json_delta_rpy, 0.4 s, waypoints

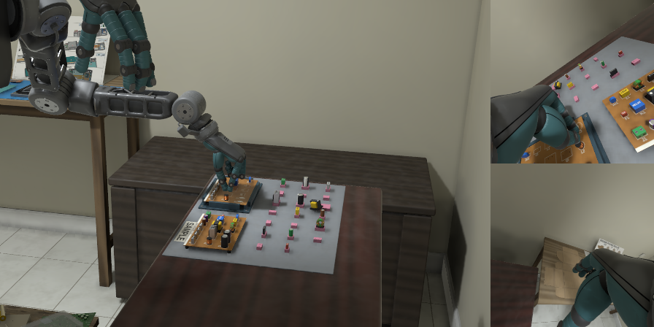R 632 -71 506, 0 0 -100, 100 0 0, 96, tips 15 -12 123, 21 106 124, 4 106 125, -13 107 122. L 267 603 54, 0 -1 -100, -86 -51 0, 0, tips 14 -39 125, 17 -51 125, 6 -44 74, -10 -40 66. Base. Camera 1262 -611 682, -58 74 -34, 78 62 2

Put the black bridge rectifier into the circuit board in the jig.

{"right": {"position": {"x": 0.1, "y": 0.1, "z": -0.1}, "thumb": {"thumb_x": -0.1, "thumb_y": 0.0, "thumb_z": 0.0}}, "left": {"position": {"x": 153.6, "y": -63.5, "z": -5.4}, "rotation": {"roll": 0.0, "pitch": 0.2, "yaw": -3.5}, "grip": 0.07, "thumb": {"thumb_x": 0.7, "thumb_y": 6.4, "thumb_z": -0.3}, "index": {"index_x": -1.1, "index_y": -11.6, "index_z": 0.5}, "middle": {"middle_x": 0.0, "middle_y": 0.4, "middle_z": -0.4}, "ring": {"ring_x": 0.0, "ring_y": 0.0, "ring_z": 0.1}}, "base": {"forward": 0.0, "left": -0.1, "turn_left": 0.0}}
